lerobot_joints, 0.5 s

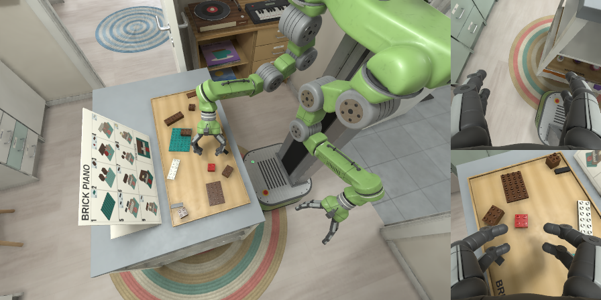R joints -14 -27 86 49 64 -106 71, 491 42 73, 20 57 -80, 95 -32 1, 53, tips 18 -35 135, 18 35 134, -18 35 135, -18 -35 135. L joints 99 -57 53 111 76 -124 57, 168 421 -10, 52 16 -84, 27 -96 -2, 126, tips 18 74 147, 18 -74 147, -18 -74 147, -18 74 147. Torso joints 650. Base. Camera 547 442 835, -15 -46 -88, -96 29 1
{"right_j1.pos": -14.3, "right_j2.pos": -26.7, "right_j3.pos": 86.1, "right_j4.pos": 49.3, "right_j5.pos": 63.8, "right_j6.pos": -105.5, "right_j7.pos": 70.8, "right_grip.pos": 42, "right_thumb_x.pos": 18.4, "right_thumb_y.pos": -34.5, "right_thumb_z.pos": 134.7, "right_index_x.pos": 18.4, "right_index_y.pos": 34.9, "right_index_z.pos": 134.4, "right_middle_x.pos": -18.4, "right_middle_y.pos": 35.2, "right_middle_z.pos": 134.5, "right_ring_x.pos": -18.4, "right_ring_y.pos": -35.2, "right_ring_z.pos": 135.0, "left_j1.pos": 99.4, "left_j2.pos": -57.1, "left_j3.pos": 52.8, "left_j4.pos": 111.0, "left_j5.pos": 75.9, "left_j6.pos": -123.9, "left_j7.pos": 57.1, "left_grip.pos": 100, "left_thumb_x.pos": 18.4, "left_thumb_y.pos": 74.0, "left_thumb_z.pos": 146.6, "left_index_x.pos": 18.4, "left_index_y.pos": -74.1, "left_index_z.pos": 146.5, "left_middle_x.pos": -18.4, "left_middle_y.pos": -74.1, "left_middle_z.pos": 146.5, "left_ring_x.pos": -18.4, "left_ring_y.pos": 74.1, "left_ring_z.pos": 146.5, "t1.pos": 650.2, "forward.pos": 0.0, "left.pos": 0.0, "turn_left.pos": 0.0}

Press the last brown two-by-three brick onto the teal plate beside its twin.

{"right_j1.pos": -16.6, "right_j2.pos": -16.3, "right_j3.pos": 83.5, "right_j4.pos": 39.0, "right_j5.pos": 76.2, "right_j6.pos": -116.8, "right_j7.pos": 60.7, "right_grip.pos": 42, "right_thumb_x.pos": 18.4, "right_thumb_y.pos": -34.6, "right_thumb_z.pos": 134.7, "right_index_x.pos": 18.4, "right_index_y.pos": 34.5, "right_index_z.pos": 134.7, "right_middle_x.pos": -18.4, "right_middle_y.pos": 35.3, "right_middle_z.pos": 134.4, "right_ring_x.pos": -18.4, "right_ring_y.pos": -35.3, "right_ring_z.pos": 134.9, "left_j1.pos": 99.4, "left_j2.pos": -57.1, "left_j3.pos": 52.9, "left_j4.pos": 111.0, "left_j5.pos": 75.9, "left_j6.pos": -123.9, "left_j7.pos": 57.1, "left_grip.pos": 100, "left_thumb_x.pos": 18.4, "left_thumb_y.pos": 74.0, "left_thumb_z.pos": 146.6, "left_index_x.pos": 18.4, "left_index_y.pos": -74.1, "left_index_z.pos": 146.5, "left_middle_x.pos": -18.4, "left_middle_y.pos": -74.1, "left_middle_z.pos": 146.5, "left_ring_x.pos": -18.4, "left_ring_y.pos": 74.1, "left_ring_z.pos": 146.5, "t1.pos": 650.2, "forward.pos": 0.0, "left.pos": 0.0, "turn_left.pos": 0.0}
